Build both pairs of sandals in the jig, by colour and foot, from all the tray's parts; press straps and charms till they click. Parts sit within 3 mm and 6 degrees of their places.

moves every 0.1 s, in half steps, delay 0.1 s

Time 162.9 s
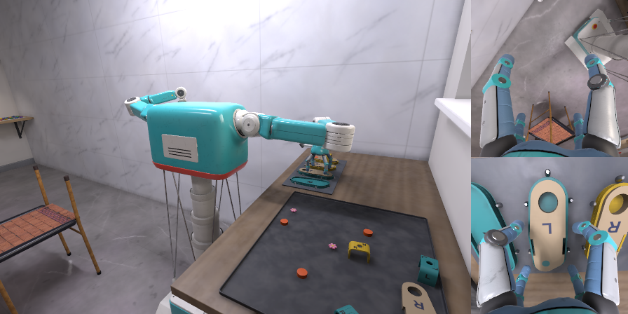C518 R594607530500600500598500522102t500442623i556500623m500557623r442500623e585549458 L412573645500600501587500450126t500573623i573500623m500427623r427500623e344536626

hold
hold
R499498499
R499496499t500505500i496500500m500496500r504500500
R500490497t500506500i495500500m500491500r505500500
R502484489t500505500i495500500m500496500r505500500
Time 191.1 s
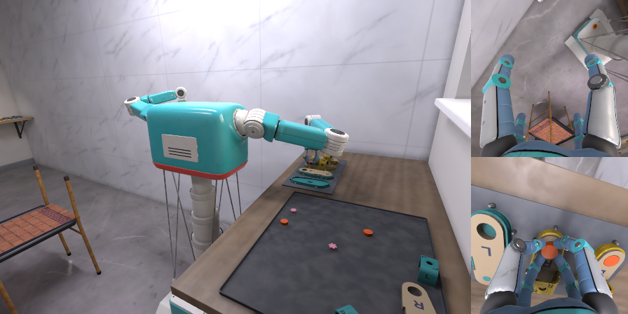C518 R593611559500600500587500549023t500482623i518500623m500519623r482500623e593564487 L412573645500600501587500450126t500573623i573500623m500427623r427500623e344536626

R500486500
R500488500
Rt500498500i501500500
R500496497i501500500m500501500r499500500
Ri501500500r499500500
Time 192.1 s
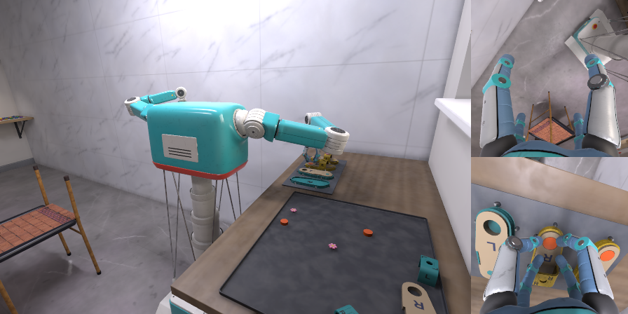C518 R593607559500600500587500549038t500474623i525500623m500525623r475500623e593562487 L412573645500600501587500450126t500573623i573500623m500427623r427500623e344536626

R503460442500496500500t500493500
R505472425500494500500
R506488415500492500500e477426411
R505496413500494500500e471410415 Le499498499
R502496425500494500500e469420435
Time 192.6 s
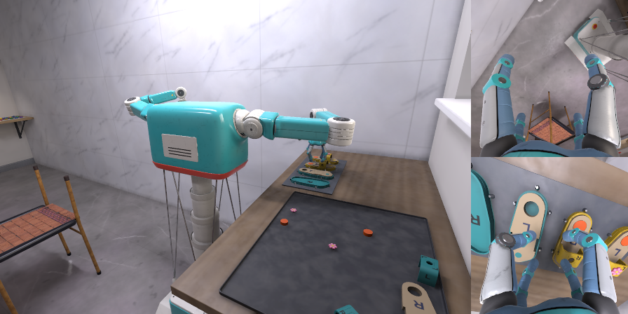C518 R595601541500600500585500553058t500464623i535500623m500535623r465500623e591549471 L412573645500600501587500450126t500573623i573500623m500427623r427500623e344535626

R500498439499494501500e471468445
R502500440499494501500e471520448
R503502436500496500500e467556441
R503500412500494500500e449566425
R503498385500492500500e425568410
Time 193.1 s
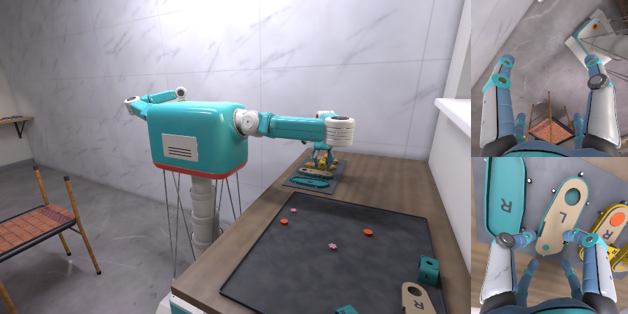C518 R596601520500600501582500558058t500464623i535500623m500536623r465500623e580549449 L412573645500600501587500450126t500573623i573500623m500427623r427500623e344535626

R505496368499492499500
R503496364499492499500
R503498364497490500500
R500498367497490500500e404530442
R500500367499490499500
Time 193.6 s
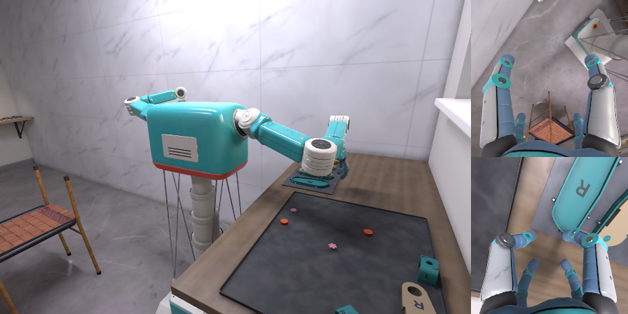C518 R598601484500600500576500564058t500464623i535500623m500536623r465500623e555560428 L412573645500600501587500450126t500573623i573500623m500427623r427500623e344535626

R499500368500490500500
R497498367499490501500
R496498368497490500500
R495500367499490499500
R495500367499490499500
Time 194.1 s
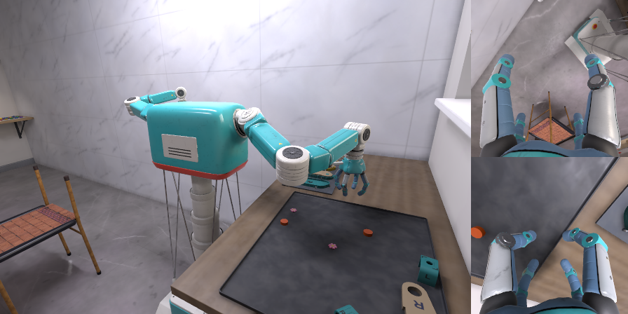C518 R599601452500600500571500570058t500464623i535500623m500536623r465500623e538560419 L412573645500600501587500450126t500573623i573500623m500427623r427500623e344535626

R493498369499490499500e460508494
R494498374499490501500e470512498
R492506397499492501500e483504498
R494512420
R497514452499496499500
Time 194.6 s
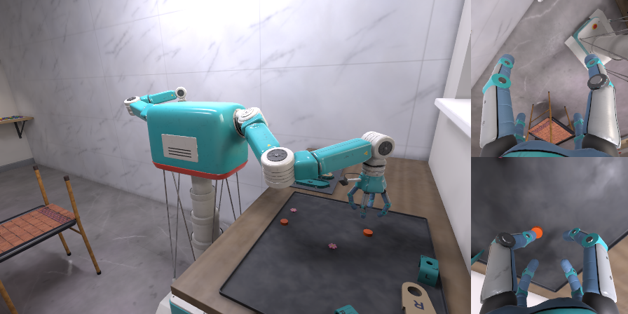C518 R598602418500600500565500576058t500464623i535500623m500536623r465500623e527560417 L412573645500600501587500450126t500573623i573500623m500427623r427500623e344535626

R500510479
R500506494
hold
hold
hold
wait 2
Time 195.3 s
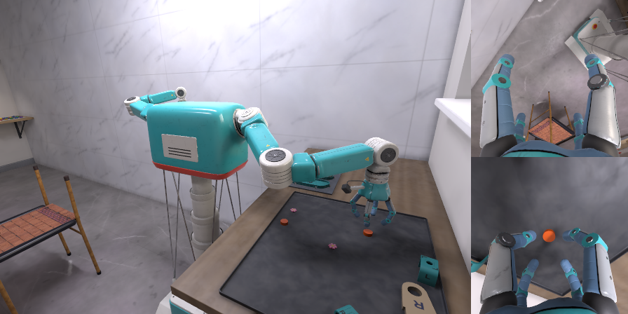C518 R598604416500600500564500577058t500464623i535500623m500536623r465500623e526561417 L412573645500600501587500450126t500573623i573500623m500427623r427500623e344535626

hold
R501498501
hold
R501498501
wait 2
R498518496t500502500i498500500m500498500r502500500
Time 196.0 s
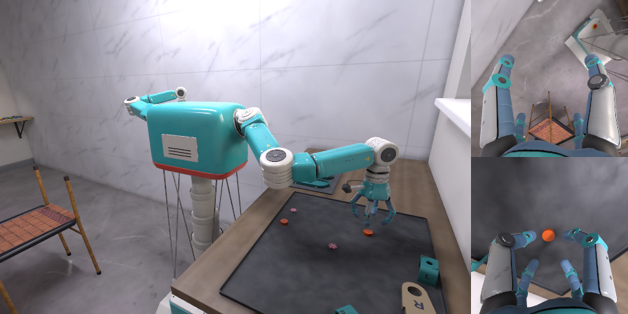C518 R598604416500600500564500577058t500464623i535500623m500536623r465500623e526561417 L412573645500600501587500450126t500573623i573500623m500427623r427500623e344535626

R497536495500502500500t500510500i490500500m500490500r510500500
R498546496t500512500i489500500m500489500r512500500
R499546499t500512500i489500500m500489500r512500500
R499534499t500512500i488500500m500489500r512500500
R499518499t500501499i498500499m500498499r502500499
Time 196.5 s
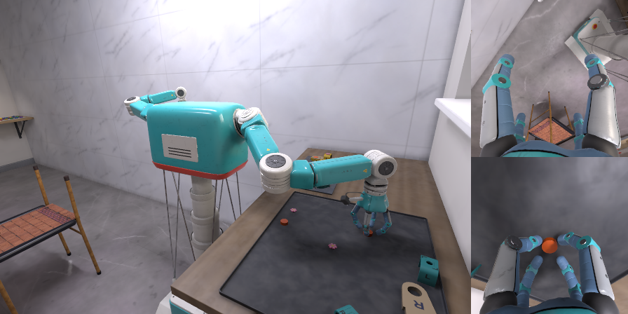C518 R598615415500600500565500576032t500479623i523500623m500524623r477500623e526566418 L412573645500600501587500450126t500573623i573500623m500427623r427500623e344535626

Rt500505498i492500497m500492497r508500497
R500500500t500503500i495500500m500496500r504500500
Rt500503501i498500501m500498501r503500501
Rt500498501i502500501m500502501r498500501
Rt500501499i497500498m500497498r504500498
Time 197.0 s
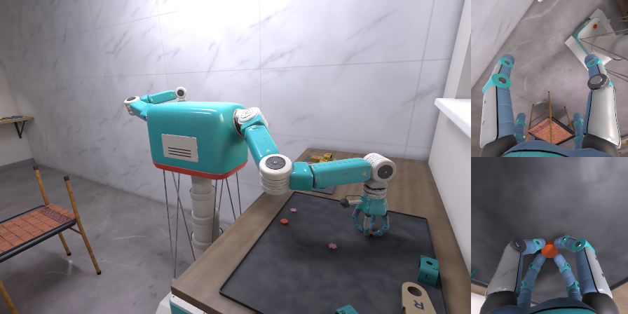C518 R598616415500600500565500576025t500482623i519500623m500520623r481500623e525566418 L412573645500600501587500450126t500573623i573500623m500427623r427500623e344535626

Rt500504497i493500496m500494497r507500496
Rt500504498i494500497r506500497
Rt500505499i493500498m500494498r507500498
Rt500504499
hold
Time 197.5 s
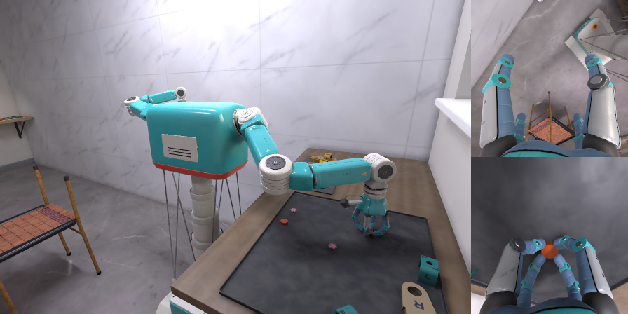C518 R598616415500600500565500576022t500483623i518500622m500518622r483500622e525566418 L412573645500600501587500450126t500573623i573500623m500427623r427500623e344535626

hold
R502474504
R505450510
R516430530500502500500
R526426555500506500500
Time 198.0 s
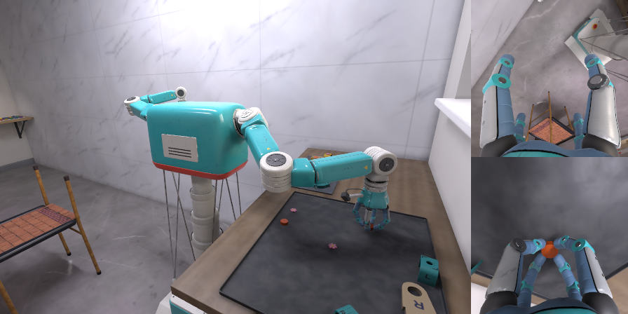C518 R599607418500600500565500576022t500483623i518500622m500518622r483500623e527562417 L412573645500600501587500450126t500573623i573500623m500427623r427500623e344535626

R539448585500508500500
R545476609501508501500
R543492626501510501500
R536496631500510500500
R527498633501510499500
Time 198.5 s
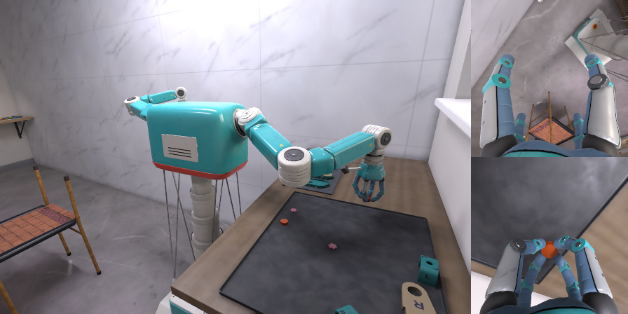C518 R609600448500600499571500570022t500483623i518500622m500518622r483500623e543562422 L412573645500600501587500450126t500573623i573500623m500427623r427500623e344535626

R517498635501510499500
R508498636500512500500e570480530
R500498636501512501500e569472531
R487498638503510500500e567470536
R479496636503510500500e569462542
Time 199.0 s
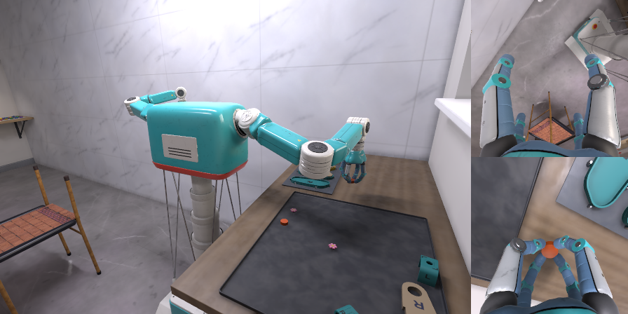C518 R609600485500600500578500563022t500483623i518500622m500518622r483500623e561558431 L412573645500600501587500450126t500573623i573500623m500427623r427500623e344535626

R467498631501512501500e568460547
R458498629501512501500e569468558
R448498628503510500500e566480567
R442498623503510500500e564474573
R441504603501510499500e554464569
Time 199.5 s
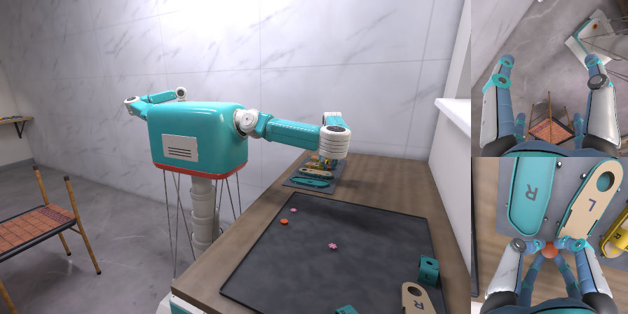C518 R596601519500600500583500555022t500483623i518500622m500518622r483500623e580549449 L412573645500600501587500450126t500573623i573500623m500427623r427500623e344535626

R443510583500508500500
R445518571501508501500
R450530560504508501500
R458536548
R471528527501502501500
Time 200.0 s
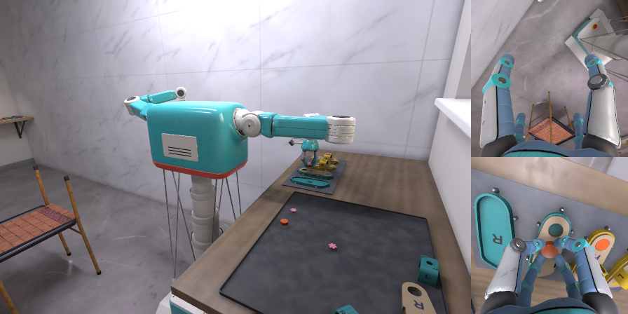C518 R582607537500600500587500550022t500483623i518500622m500518622r483500623e589549465 L412573645500600501587500450126t500573623i573500623m500427623r427500623e344535626

R487512512
R496502502
hold
hold
hold
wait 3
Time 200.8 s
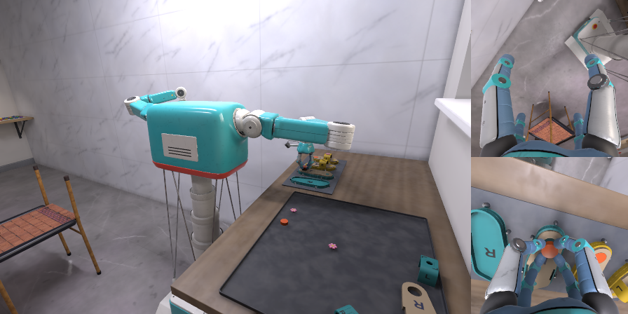C518 R580609538500600500587500549022t500483623i518500622m500518622r483500623e589552466 L412573645500600501587500450126t500573623i573500623m500427623r427500623e344535626

R500498497
hold
Rr507501496
hold
hold
hold
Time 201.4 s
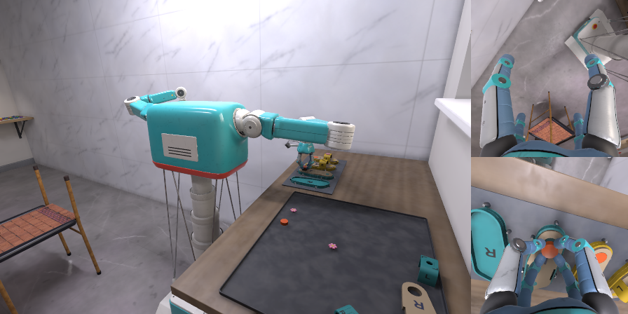C518 R580609538500600500587500549022t500483623i518500622m500518622r483500622e589552466 L412573645500600501587500450126t500573623i573500623m500427623r427500623e344535626

R499498501
R499502501
R499506501
R499506499
R499506499
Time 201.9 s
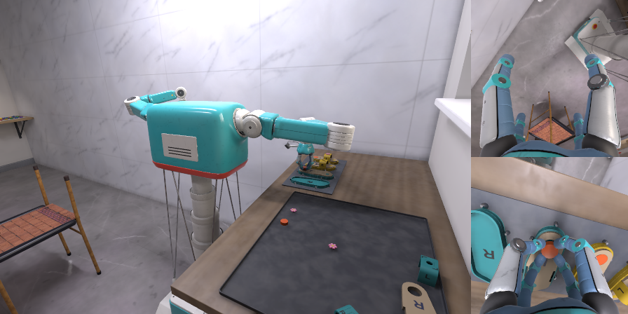C518 R580610538500600500587500549022t500483623i518500622m500518622r483500622e589553466 L412573645500600501587500450126t500573623i573500623m500427623r427500623e344535626

R500504500
R500502500
hold
R500500497i493501497r506501498
hold
hold
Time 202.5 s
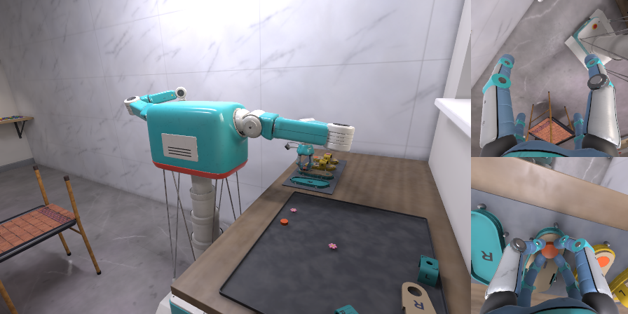C518 R580611538500600500587500549022t500483622i518500622m500518622r483500622e589553466 L412573645500600501587500450126t500573623i573500623m500427623r427500623e344535626

hold
R501500499
hold
hold
R501500499
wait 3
Rt500502499i496501498m500497499r503501498
R501498499t500500501i499500500m500499500r501500500
R501492499t500498500i502500500m500502500r498500500
